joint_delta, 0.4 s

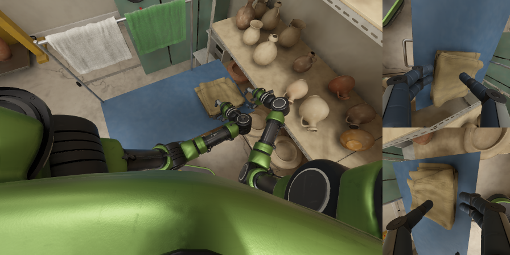R joints 18 4 97 57 -63 114, 605 -254 969, 38 24 -89, -70 -56 -45, 50, tips 0 -34 146, 12 33 147, -12 33 147. L joints -55 17 79 -68 -92 -93, 500 -89 965, 40 25 -88, 71 53 47, 49, tips 0 34 145, 12 -33 147, -12 -33 147. Torso joints 741. Base. Camera 88 7 1720, 35 6 -94, 16 -99 0

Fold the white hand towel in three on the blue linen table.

R479495535420497498500t500500500i500500500m500500500 L522485530511534568501t500500500i500500500m500500500 B500500500
